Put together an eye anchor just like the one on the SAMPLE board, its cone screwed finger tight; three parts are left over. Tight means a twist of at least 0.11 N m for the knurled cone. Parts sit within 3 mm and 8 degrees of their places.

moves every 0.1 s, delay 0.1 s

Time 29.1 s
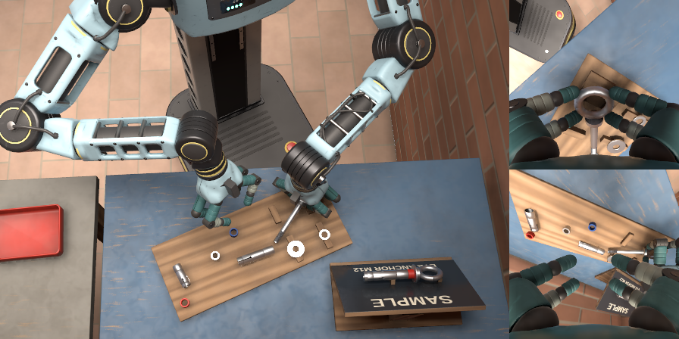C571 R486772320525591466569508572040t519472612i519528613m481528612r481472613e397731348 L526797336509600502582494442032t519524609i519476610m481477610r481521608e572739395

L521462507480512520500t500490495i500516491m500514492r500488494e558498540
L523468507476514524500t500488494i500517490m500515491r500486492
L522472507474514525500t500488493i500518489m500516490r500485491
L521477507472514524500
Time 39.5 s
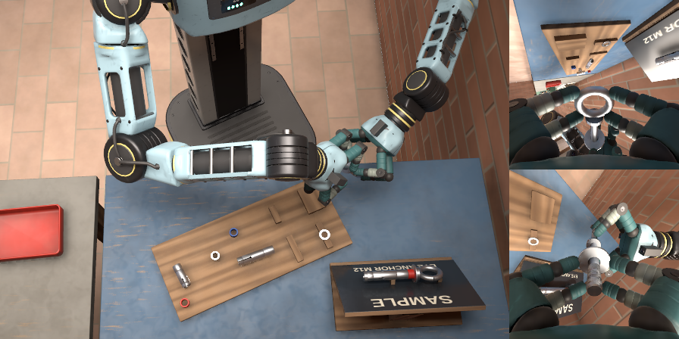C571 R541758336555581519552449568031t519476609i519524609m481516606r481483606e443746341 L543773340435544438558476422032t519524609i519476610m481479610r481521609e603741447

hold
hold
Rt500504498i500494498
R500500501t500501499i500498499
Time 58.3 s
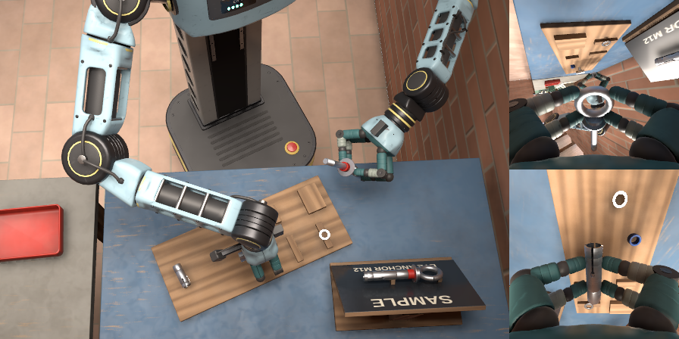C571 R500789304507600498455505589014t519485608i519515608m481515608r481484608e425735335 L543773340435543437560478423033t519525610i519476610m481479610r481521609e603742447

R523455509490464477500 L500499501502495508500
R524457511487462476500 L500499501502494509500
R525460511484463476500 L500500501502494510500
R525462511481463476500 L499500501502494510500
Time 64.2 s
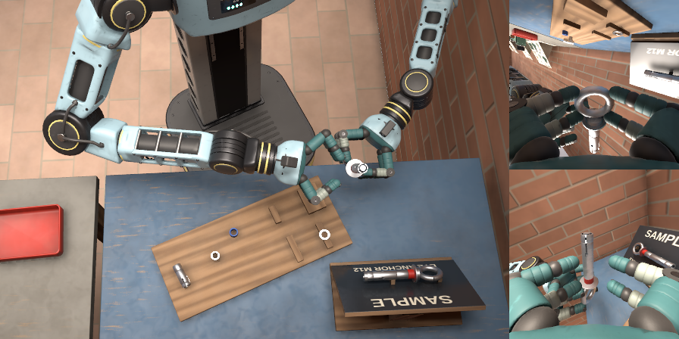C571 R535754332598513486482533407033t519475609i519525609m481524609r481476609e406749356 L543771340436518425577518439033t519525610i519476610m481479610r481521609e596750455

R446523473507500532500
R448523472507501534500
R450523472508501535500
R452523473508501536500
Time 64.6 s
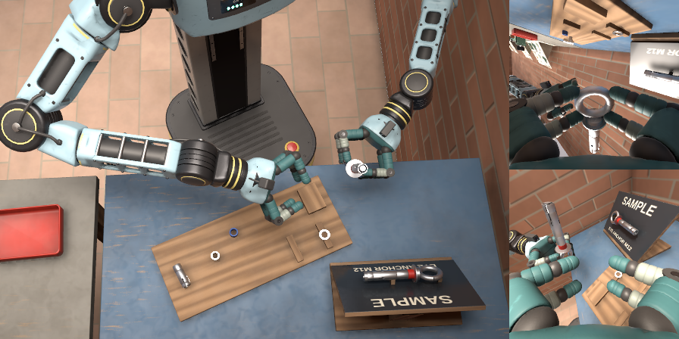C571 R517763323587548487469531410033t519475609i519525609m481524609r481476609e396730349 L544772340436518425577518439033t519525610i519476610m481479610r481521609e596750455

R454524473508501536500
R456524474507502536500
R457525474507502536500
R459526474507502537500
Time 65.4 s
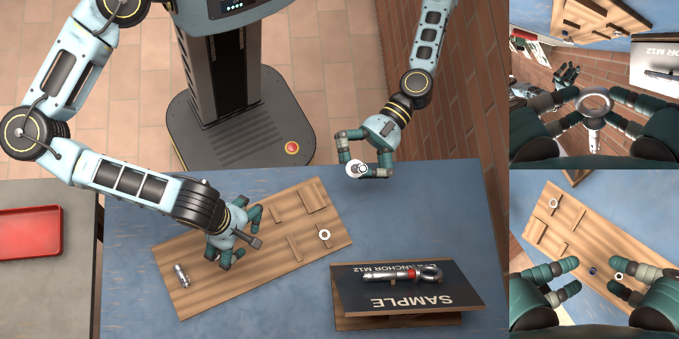C571 R488781306525597497448511415033t519475609i519525609m481525609r481476609e405727340 L544772340436518425577518439033t519525609i519476610m481479610r481521609e596750455

R474527483503502525500
R482524488502502518500
R489519493501501511500
R495511498500501506500
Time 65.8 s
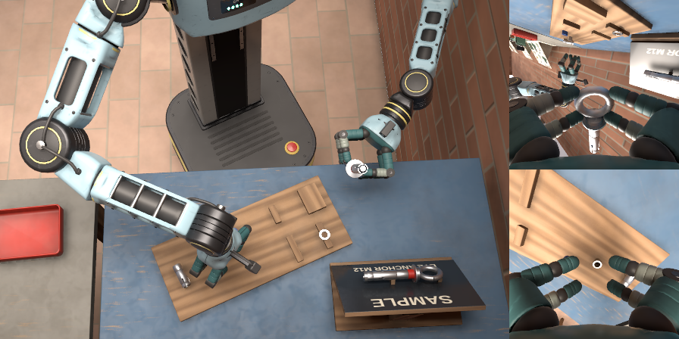C571 R481790301502600501445502416033t519475609i519525609m481525609r481476609e412730337 L544772340436518425577518439033t519525609i519476610m481479610r481521609e596750455

hold
hold
hold
R499509501t500503500i500496500m500497500r500503500
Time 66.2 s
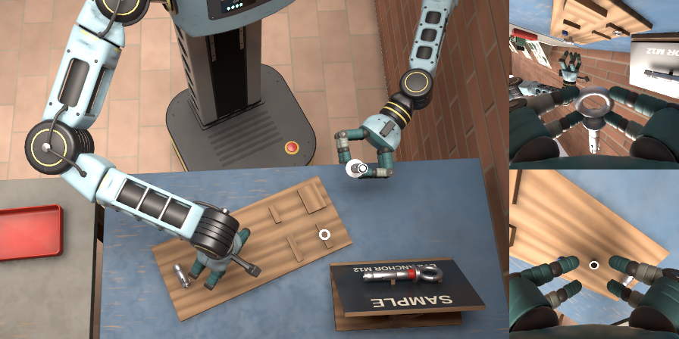C571 R480791301500600500445500417033t519475609i519525609m481524609r481476609e413730337 L544772340436518425577518439033t519525609i519476610m481479610r481521609e596750455

R499517501t500502499i500497499m500497499r500503499
R499525501500499500500t500503500i500497500m500497500r500503500
R500526501t500502499i500498499m500497499r500502499
R500523501t500500501i500499500m500500501r500500501
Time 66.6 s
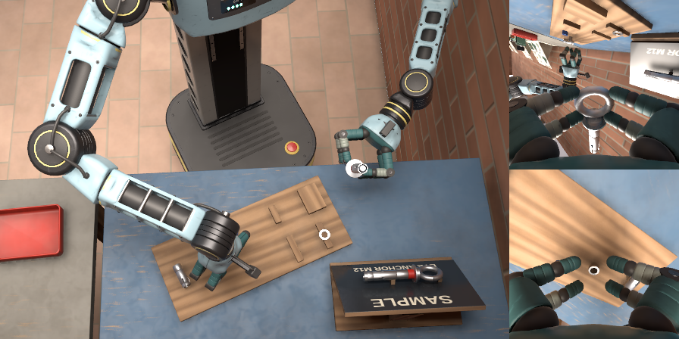C571 R480797300500600501445500416027t519478609i519522609m481521609r481479608e414732337 L544772340436518425577518439033t519525609i519476610m481479610r481521609e596750455

R500519501t500501500m500499500r500500501
R499512501499500500500
hold
hold
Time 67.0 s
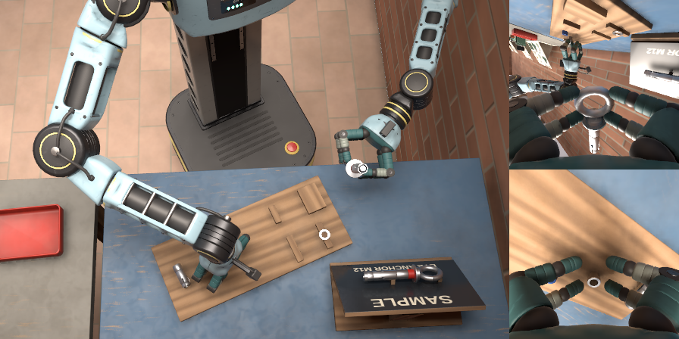C571 R480802301500600500445500416026t519479609i519521609m481521609r481479609e415734338 L544772340436518425577518439033t519525609i519476610m481479610r481521609e596750455

hold
Rt500505500i500495500m500495500r500505500
hold
Rt500505500i500495500r500505499
Rt500505500i500495500m500495500r500505500
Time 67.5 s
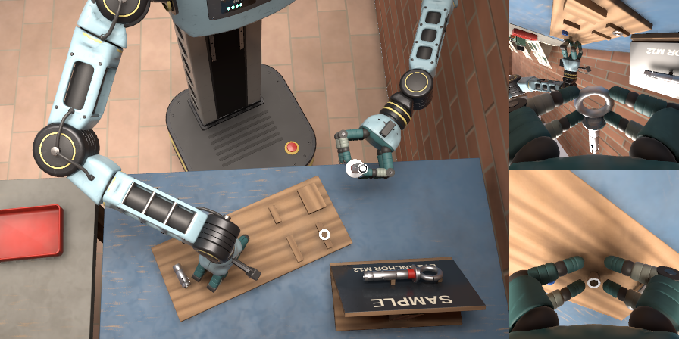C571 R480802301500600500445500416018t519483609i519518609m481517609r481482609e415734338 L544772340436518425577518439033t519525609i519476610m481479610r481521609e596750455

Rt500505500i500495500m500495500r500505500
Rt500505500i500495500m500495500r500505500
Rt500500501i500499500m500499500r500501500
Rt500500499i500499498m500498498r500502498
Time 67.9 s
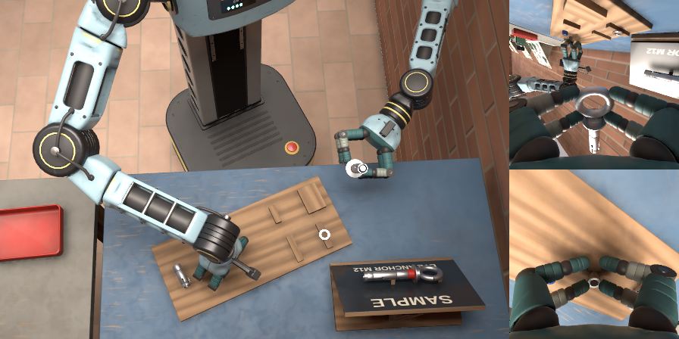C571 R480802301500600500445500416007t519488609i519512609m481513609r481486609e415734338 L544771340436518425577518439033t519525609i519476610m481479610r481521609e596750455

Rt500500498i500498498m500497497r500503497
hold
Rt500503499i500497499m500496498r500504498
Ri500497499m500495498r500505498
R500498501i500497499
R500496501i500497499m500494497r500506497
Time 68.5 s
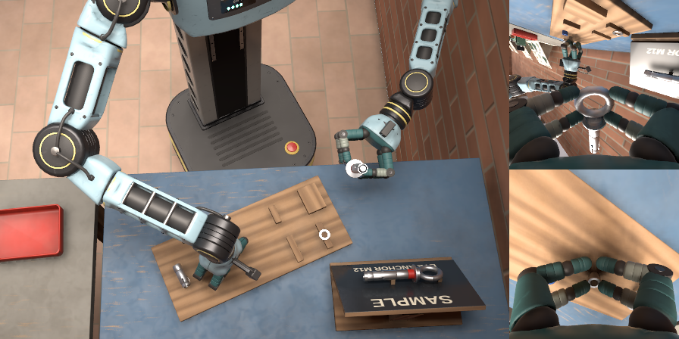C571 R480802301500600500445500416001t519491607i519509607m481513609r481487609e415734338 L544771340436518425577518439033t519525609i519476610m481479610r481521609e596750455

R500492501t500501499i500498499
R500490501m500494496
R500487501
R500486500
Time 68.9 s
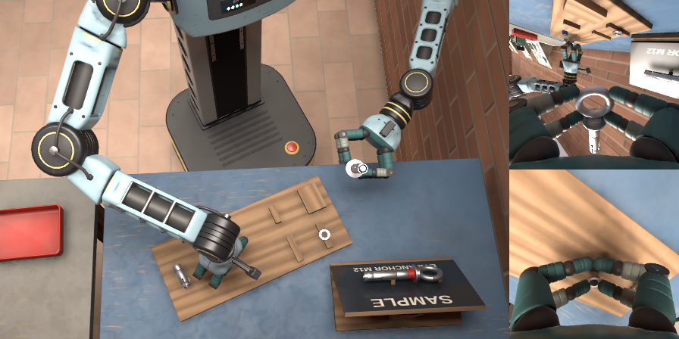C571 R480799301500600500445500416000t519492606i519507606m481512609r481487609e414733338 L544771340436518425577518439033t519525609i519476610m481479610r481521609e596750455

R499484500
R499484501
R499488501
Ri500501500
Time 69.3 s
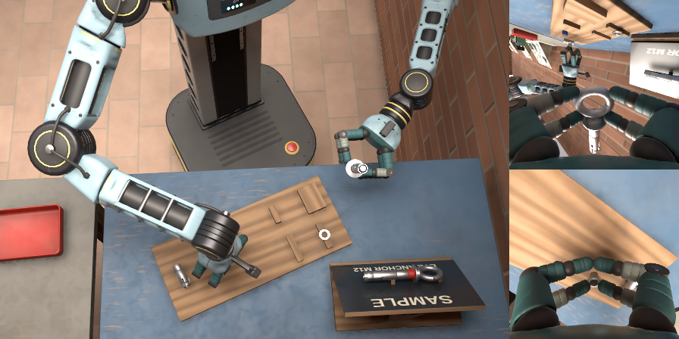C571 R480794301500600500445500416000t519492606i519507606m481512609r481487609e413731337 L544772340436518425577518439033t519525609i519476610m481479610r481521609e596750455

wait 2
R500500501
Ri500499500
R502493502500498499500 L499500501500501499500
R505480505500493498500 L500500501500501496500
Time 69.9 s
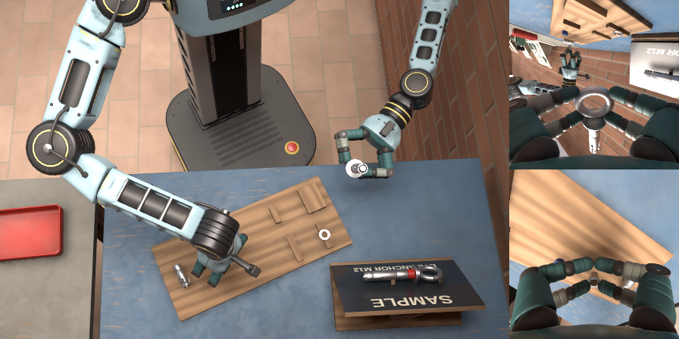C571 R480793301500600500445500416000t519492606i519508606m481512609r481487609e413731337 L544771340436518425577518439033t519525609i519476610m481479610r481521609e596750455

R512465510501485495500 L500500501499502493500
R519454517501475492500 L500499501498503490500
R526450524501466488500 L500499501498505488500
R531449528500460486500 L499500501497506487500
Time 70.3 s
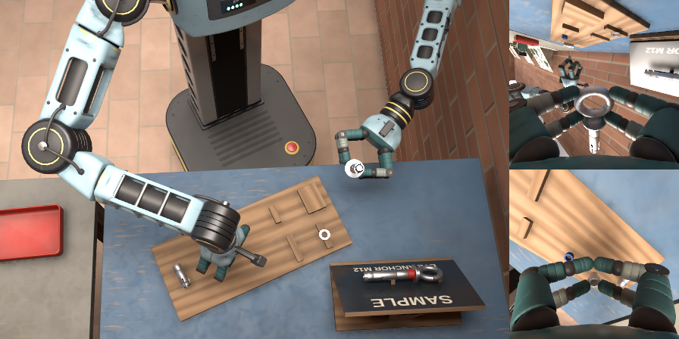C571 R485782304506600501462503408000t519492606i519507606m481512609r481487609e412727336 L544772340436522426577512437033t519525609i519476610m481479610r481521609e598748453

R533451530499457485500 L499500501497507486500
R534452532497455483500t500500501m500495497 L499500502497507485500
R535454534495454482500i500501500 L500499501497507486500
R536455535493453481500 L500500501498506487500
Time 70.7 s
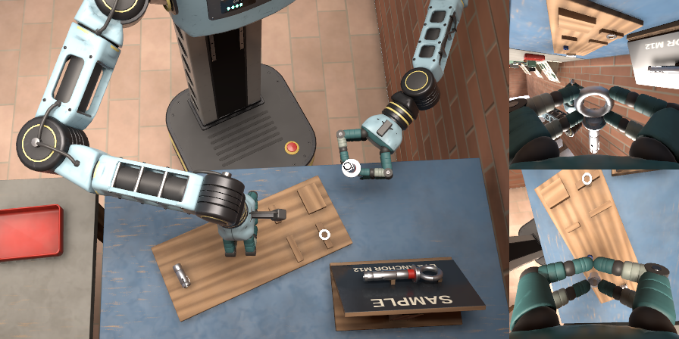C571 R496766314522598505510503401000t519492607i519507606m481513609r481487609e412724335 L543772340435530431572497431033t519524609i519476610m481479610r481521609e601744451

R537457536490453480500r500505497 L500500501498506488500
R538458536488454479500 L500500501498506489500
R539460537487455479500t500499500 L500500501498506490500
R540463537485457479500r500504497 L500500501498505491500
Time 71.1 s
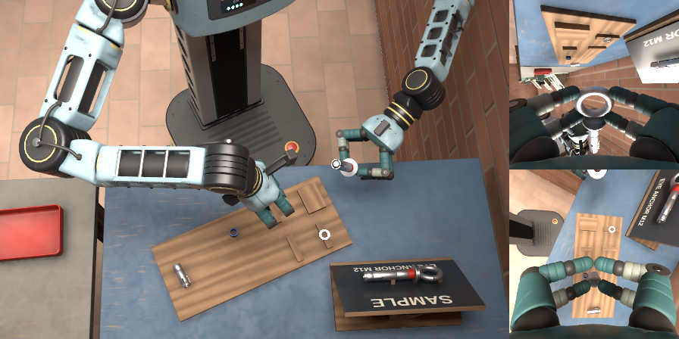C571 R509751325539592510558484420000t519492607i519508606m481513609r481487609e416723333 L543772340434537434566486426033t519524609i519476610m481479610r481521609e602742449

R540468535486463481500e521500493 L500500501498504492500
R538475531488472484500r500505497e523499493 L499500502499504493500
R533485526492482489500t500501500 L499499501499504495500
R526494519496490494500t500501499i500499499m500494496r500506496 L499499501499503496500
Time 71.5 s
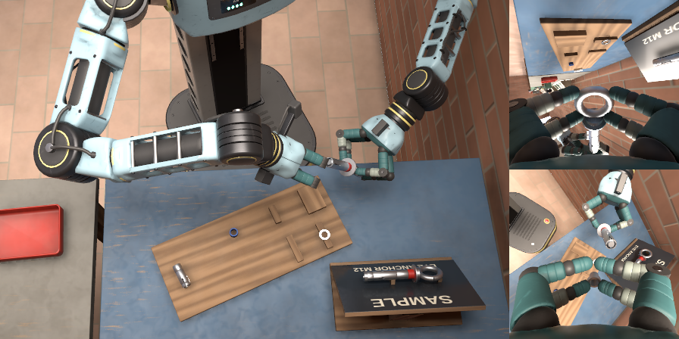C571 R522741336552585514579460453001t519491607i519508606m481513609r481487609e424723331 L543772340435542437560479423033t519524609i519476610m481479610r481521609e603741447

R518501512 L500500501499502497500
Ri500499500
hold
hold
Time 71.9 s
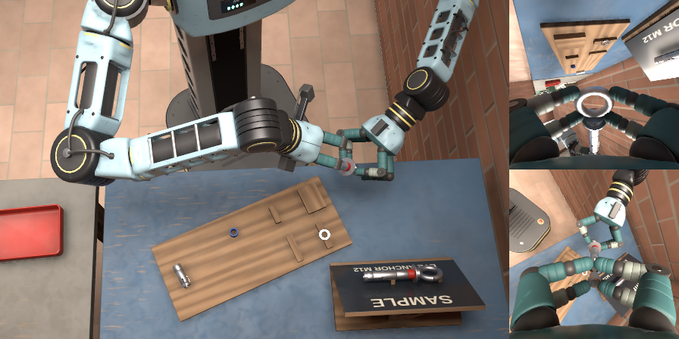C571 R528740340553583516580456459000t519492606i519507605m481513609r481487609e428724330 L544772340435544438558476422033t519524609i519476610m481479610r481521609e603741447

hold
R500500501
hold
R501503502499501499500i500501500m500495496
R502505503498501498500r500505497
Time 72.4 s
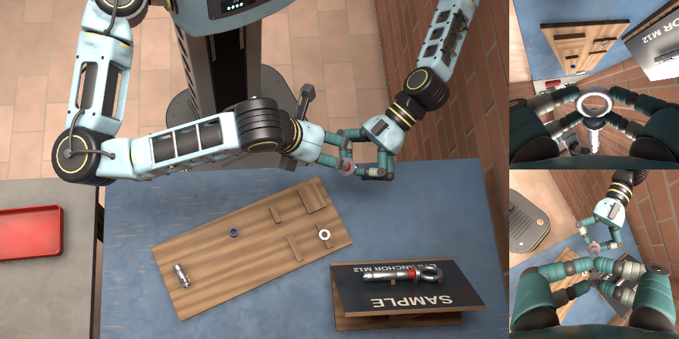C571 R528740340554583515580456458000t519492606i519507606m481513609r481487609e428724330 L544772340435544438558476422033t519524609i519476610m481479610r481521609e603741447

R503507503m500495497
R503506503
R503505502500500499500i500499500m500494496
R502505502r500506496
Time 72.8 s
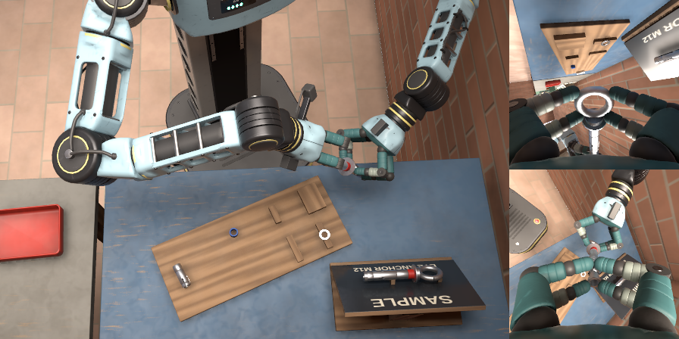C571 R530742341555582514579454458000t519492606i519508606m481513609r481487609e428725330 L544772340435544438558476422033t519524609i519476610m481479610r481521609e603741447

R502504502
R501504502
R501503502
Rr500505497
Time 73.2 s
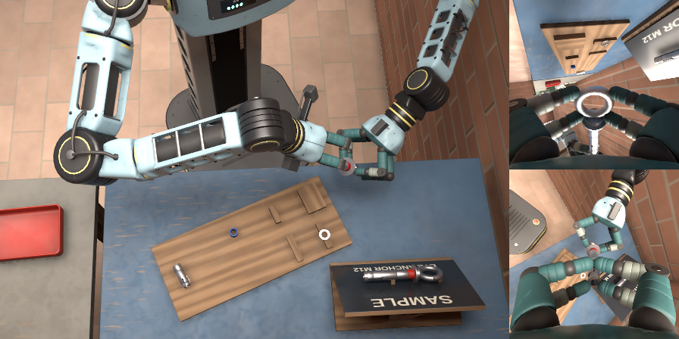C571 R530743341556582514578454458000t519492606i519507606m481512609r481487609e428725330 L544773340435544438558476422033t519524609i519476610m481479610r481521609e603741447

hold
R500501501m500495497
R499500501
hold
hold
R500501501
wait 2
R502500499512519504500
R505498497525539507500
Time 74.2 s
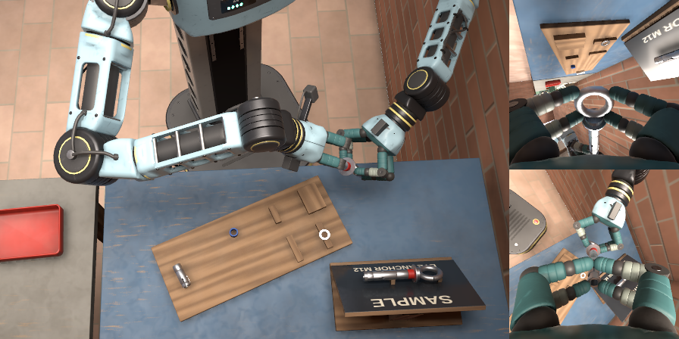C571 R530743341555582514578454458000t519492606i519507606m481512609r481487609e428725330 L544773340435544438558476422033t519524609i519476610m481479610r481521609e603741447

R507498494536555510500
R506499492539560511500
R504500491540560511500
R503501490539560511500
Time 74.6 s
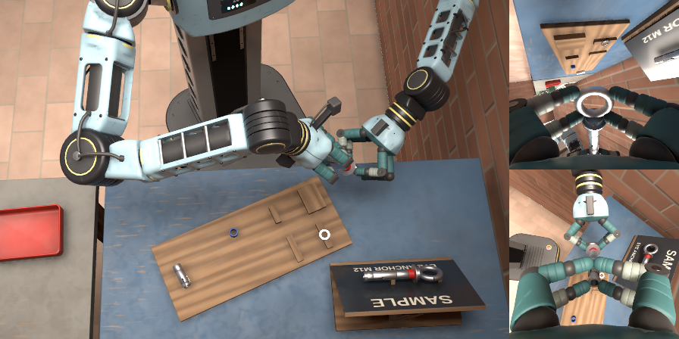C571 R532742338554583514533494406000t519492606i519507606m481512609r481487609e432726330 L544773340435544438558476422033t519524609i519476610m481479610r481521609e603741447

R501502490539561511500
R499504490539561511500i500501500
R497505491540561511500
R495506492540561511500 Lt500489495i501518489m501513493r501485488
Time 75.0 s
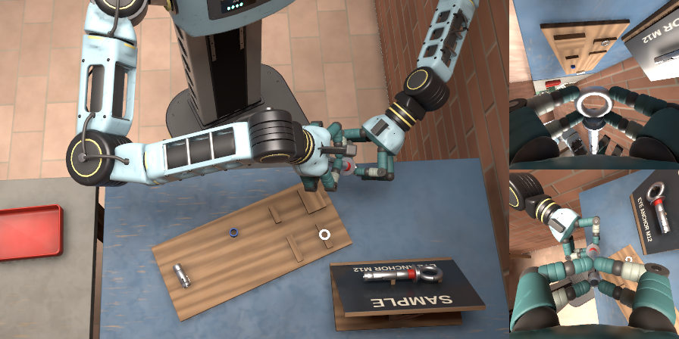C571 R533743335553584515473533410000t519492606i519507606m481512609r481487608e433727330 L544773340435544438558476422033t519524609i519476610m481479610r481521609e603741447

R493507494540560511500 Li501518489m501513493r501485488
R492507496540560512500i500499500 Li501518489m501513493r501485488
R491507498539560512500m500494496 Li501518489m501513493r501485488
R490507500539561512500 Li501518489m501513493r501485488
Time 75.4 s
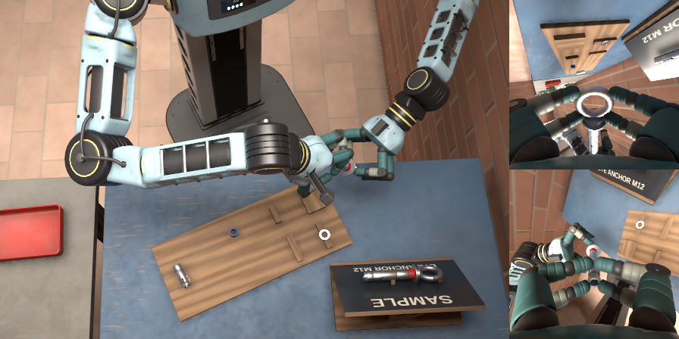C571 R530745333553583517422555470000t519492606i519508606m481512609r481487609e431729331 L544772340435544438558476422033t519525609i519476610m481479610r481521609e603741447

R490507503539561512500 Li501518489m501513493r501485488
R490507505540561512500r500506497 Li501518489m501513493r501485488
R492505507540560511500e492511506 Li501518489m501513493r501485488
R493505509540560512500 Li501518489m501513493r501485488
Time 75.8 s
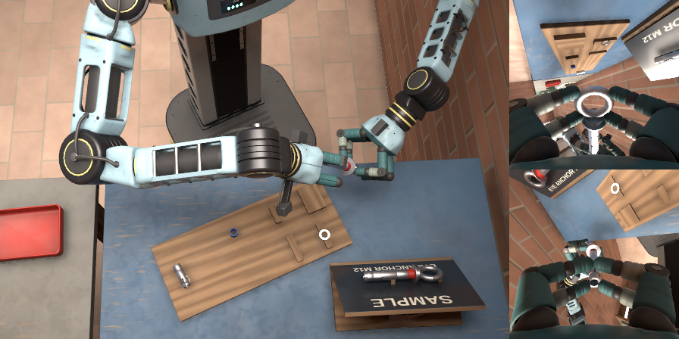C571 R527747333554582518427535559000t519492606i519507606m481512609r481487609e427731333 L544772340435544438558476422033t519524609i519476610m481479610r481521609e603741447

R494503510540560512500m500495497r500505497 Li501518489m501513493r501485488
R495502511540560512500 Li501518488m501513493r501485488
R497501512540560512500
R499499512540560512500i500501500
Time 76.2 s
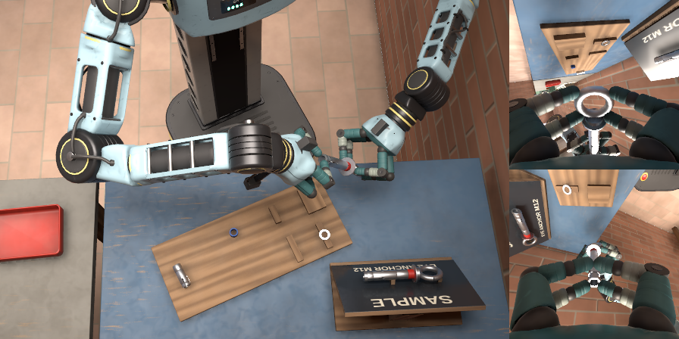C571 R525748336555581518475496597000t519492606i519507606m481512609r481487609e425734335 L544772340435544438558476422033t519524609i519476610m481479610r481521609e603741447

R501498512540560512500t500500501 Li501518489m501513493r501485488
R503497511540561512500 Li501518489m501513493r501485488
R505496510540561511500 Li501518488m501513493r501485488
R506496508538558510500 Li501518488m501513493r501485488
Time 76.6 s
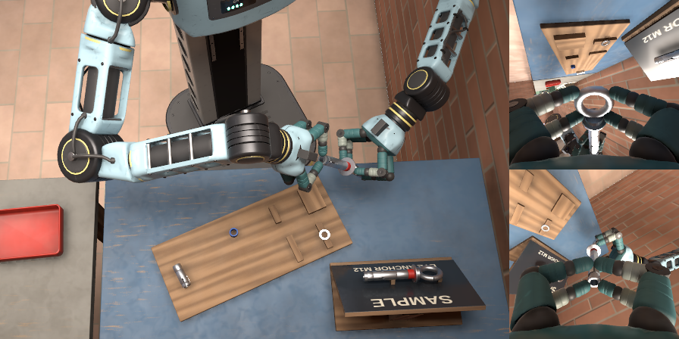C571 R526746340556581516550451571000t519492607i519508606m481512609r481487609e427736335 L544772340435544438558476422033t519524609i519476610m481479610r481521609e603741447

R505497506527541507500 Li501518488m501513493r501485488
R503499504515522504500t500499500 Li501518488m501513493r501485488
R501500502r500504497 Li501518488m501513493r501485488
Rm500496497 Li501519488m501513493r501485488
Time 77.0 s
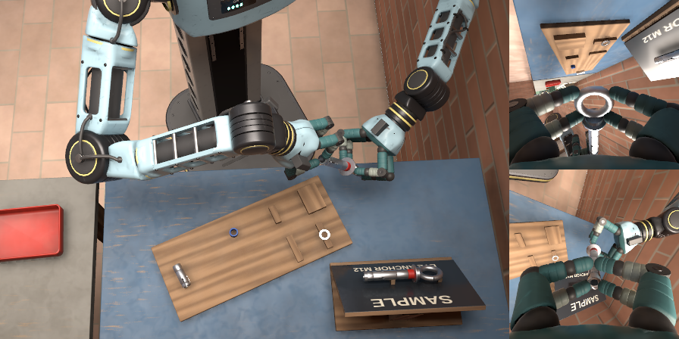C571 R527745341557581515574442535001t519491607i519508606m481512609r481487609e429737335 L544773340435544438558476422033t519524609i519476610m481479610r481521609e603741447

Rm500495497 Li501519488m501513493r501485488
Rt500501500i500499500r500505497 Li501518488m501513493r501485488
Rt500500499i500501500m500496497r500504497 Li501518488m501513493r501485488
Rt500496501i500504502m500500499r500500499 Li501518488m501513493r501485488
Rt500492502i500509503m500504500r500496500 Li501519488m501513493r501485488
Rt500491502i500510503m500506501r500494501 Li501519488m501513493r501485488
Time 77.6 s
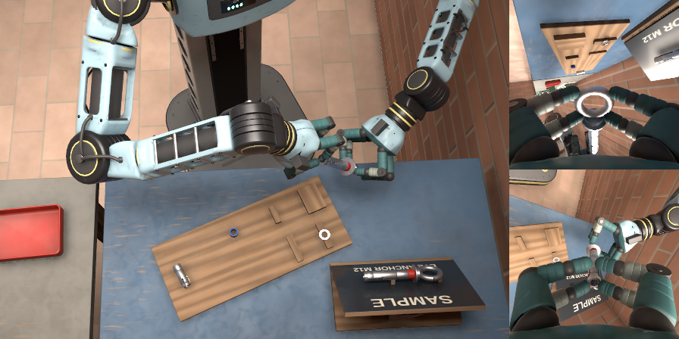C571 R527745341557581515574442535007t519488608i519511607m481513608r481487608e429737335 L544772340435544438558476422033t519524609i519476610m481479610r481521609e603741447

Rm500506501r500494501 Li501519488m501513493r501485488
L499500501i501518488m501513493r501485488
Li501518488m501513493r501485488
Li501519488m501513493r501485488
R497501500493490499500 Li501519488m501513493r501485488
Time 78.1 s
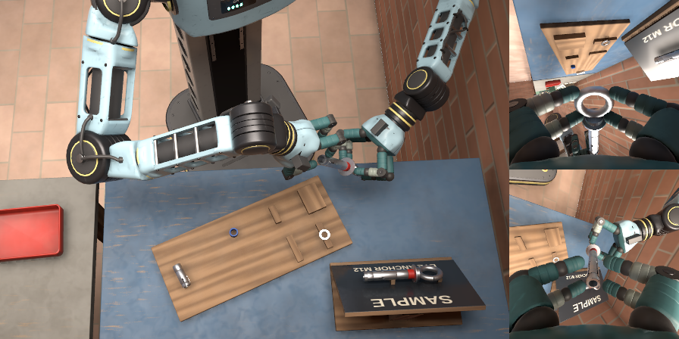C571 R528746341557581515574442535020t519482609i519518609m481519609r481481609e429737335 L543772340435544438558476422033t519524609i519476610m481479610r481521609e603741447

R494502498481471497500 Li501519488m501513493r501485488
R492504495469453494500 Li501518488m501513493r501485488
R492504493462442491500 Li501518488m501513493r501485488
R494504491460439489500 Li501519488m501513493r501485488
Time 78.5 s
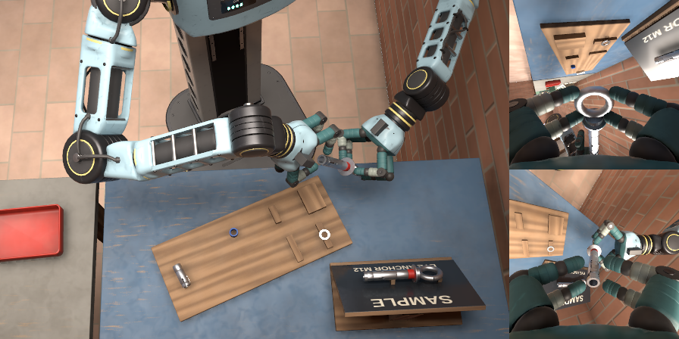C571 R526746340555582516546455576021t519482609i519518609m481519609r481481609e427735335 L543772340435544438558476422033t519524609i519476610m481479610r481521609e603741447

R497504490459438489500 Li501519488m501513493r501485488
R499503490459439488500 Li501519488m501513493r501485488
R501501489459439488500 Li501519488m501513493r501485488
R503500490459439488500 Li501519488m501513493r501485488
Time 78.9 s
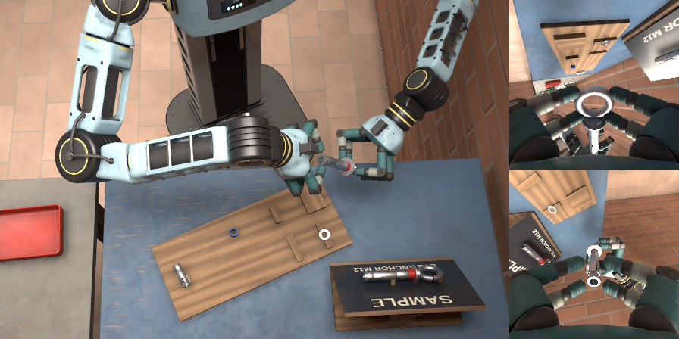C571 R525747336555582516478496597021t519482609i519519609m481519609r481481609e425733334 L543773340435544438558476422033t519524609i519476610m481479610r481521609e603741447

R504499491459438488500 Li501519488m501513493r501485488
R506497492459438488500 Li501519488m501513493r501485488
R508495494459439488500 Li501519488m501513493r501485488
R509495496459439488500 Li501519488m501513493r501485488
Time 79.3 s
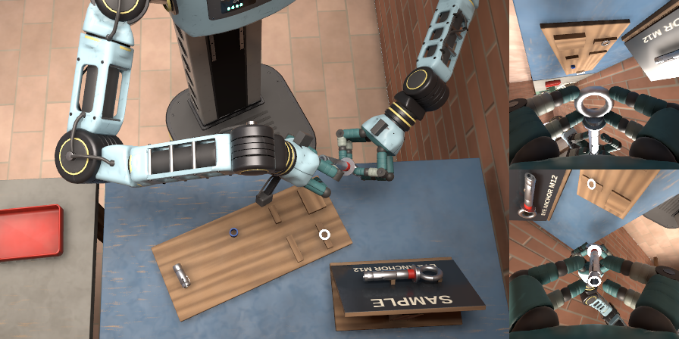C571 R527747333554582516424540551021t519482609i519519609m481519609r481481609e427731333 L543773340435544438558476422033t519524609i519476610m481479610r481521609e603741447

R509494499459439488500 Li501519488m501513493r501485488
R509494501459439488500 Li501519488m501513493r501485488
R508493503459439488500 Li501519488m501513493r501485488
R508494506459439488500 Li501519488m501513493r501485488
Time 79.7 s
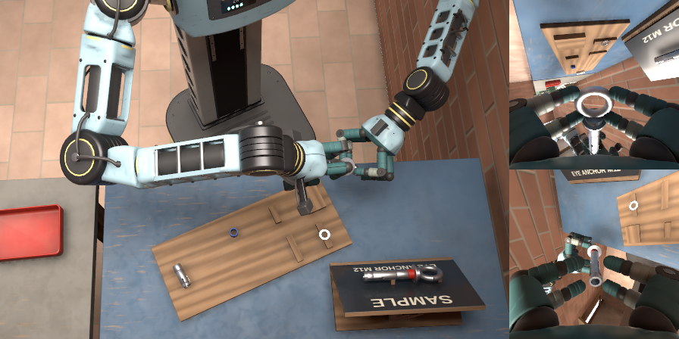C571 R530745332554582516423556470021t519482609i519519609m481519609r481481609e430728331 L543773340435544438558476422033t519524609i519476610m481479610r481521609e603741447

R507494508459438488500 Li501519488m501513493r501485488
R505495510459438488500 Li501519488m501513493r501485488
R503496511460438488500 Li501519488m501513493r501485488
R501497512460439488500 Li501519488m501513493r501485488
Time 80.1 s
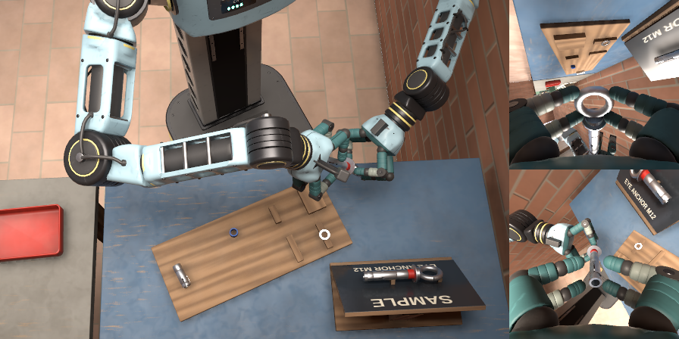C571 R533743335554583516476533409021t519482609i519519609m481519609r481481609e432726330 L543773340435544438558476422033t519524609i519476610m481479610r481521609e603741447

R499498512460439488500 Li501519488m501513493r501485488
R497499512459439488500 Li501519488m501513493r501485488
R495501512459438488500 Li501519488m501513493r501485488
R493503511459438488500 Li501519488m501513493r501485488
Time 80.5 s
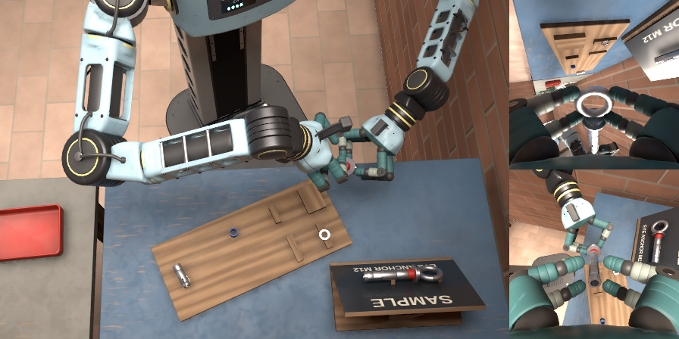C571 R532742339555582515544487411021t519482609i519519609m481519609r481481609e431725330 L543772340435544438558476422033t519524609i519476610m481479610r481521609e603741447

R492506509460438489500 Li501519488m501513493r501485488
R494506507467449491500 Li501519488m501513493r501485488
R496504504479468494500 Li501519488m501513493r501485488
R498502503 Li501519488m501513493r501485488
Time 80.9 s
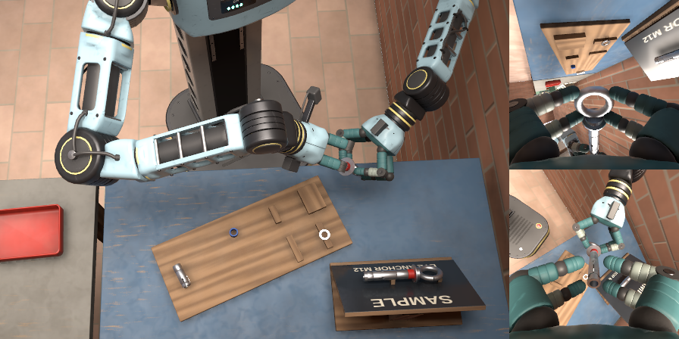C571 R530744341555582516581453463021t519482609i519519609m481519609r481481609e428725330 L543772340435544438558476422033t519524609i519476610m481479610r481521609e603741447

Li501519488m501513493r501485488
Li501519488m501513493r501485488
Li501519488m501513493r501485488
Rt500505500i500495500m500495500r500505500 Li501519488m501513492r501485488
R499500500 Li501519488m501513492r501485488
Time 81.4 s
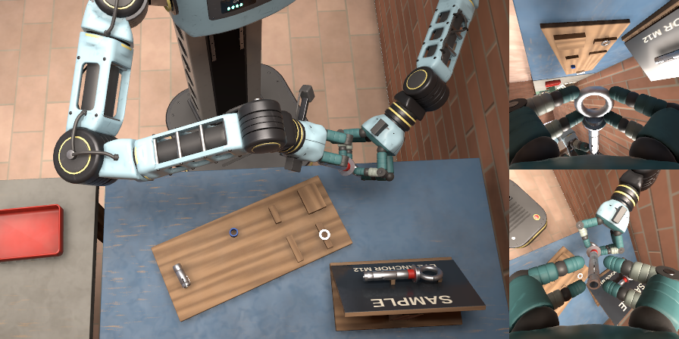C571 R530744341555582516581452467019t519482609i519518609m481518609r481481609e428725330 L543772340435544438558476422033t519524609i519476610m481479610r481521609e603741447

R498500499t500505500i500495500m500495500r500505500 Li501519488m501513493r501485488
Rt500505500i500495500m500495500r500505500 Li501519488m501513493r501485488
R498500500500499500500i500496500m500496500r500505500 Li501519488m501513493r501485489
Rt500501499i500498498m500498498r500502499 Li501519488m501513492r501485488
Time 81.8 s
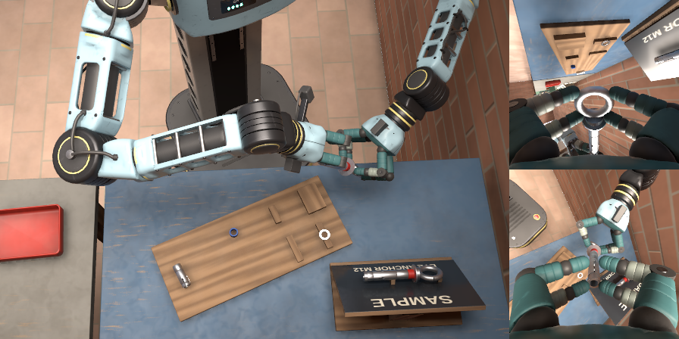C571 R530744341555582516581452467007t519489609i519512609m481513609r481487609e428725330 L543773340435544438558476422033t519524609i519476610m481479610r481521609e603741447

R500500501502503501500t500501498i500497497m500497497r500503497 Li501519488m501513492r501485488
R503499499513519504500m500496497 Li501519488m501513492r501485488
R505498497525538508500t500503499i500495498m500494497r500506497 Li501519488m501513493r501485489
R506497494535553510500t500503499m500493496r500507496 Li501519488m501513493r501485488
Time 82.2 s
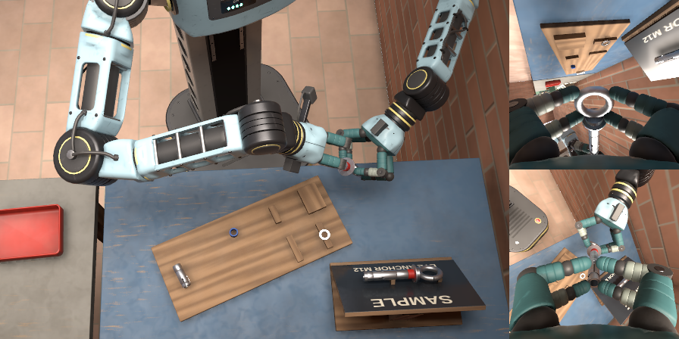C571 R530743340554582516576460449003t519490607i519509607m481512609r481487609e429725330 L543772340435544438558476422033t519524609i519476610m481479610r481521609e603741447

R506498493539559511500t500503499i500496498m500493496 Li501519488m501513493r501485488
R505499491540560511500t500502499i500497499m500492495r500508495 Li501519488m501513492r501485488
R504500491540560511500t500498502i500503503m500498500r500503500e506507502 Li501519488m501513492r501485488
R502502490540561511500m500497500 Li501519488m501513492r501485488
